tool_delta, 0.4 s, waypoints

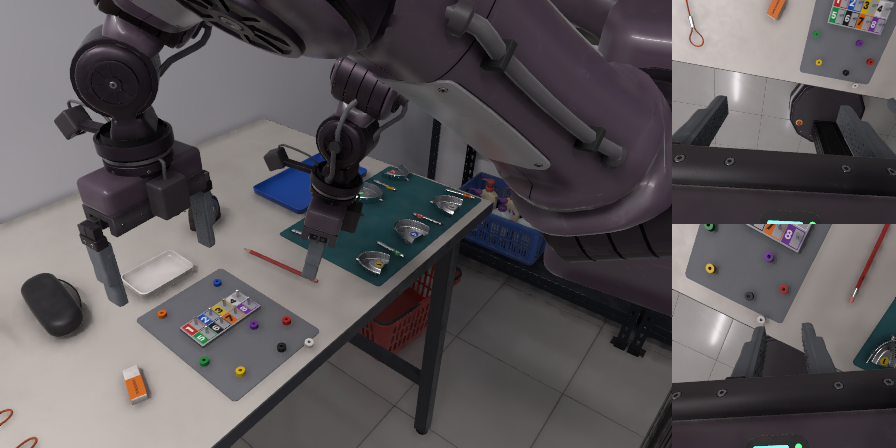R -35 478 613, -24 97 1, 16 3 99, 34. L -187 348 446, 0 100 0, 57 0 82, 110. Camera 609, 0 56 83, 100 0 0

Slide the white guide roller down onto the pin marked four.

R482457573504512479500 L500500500500500500500
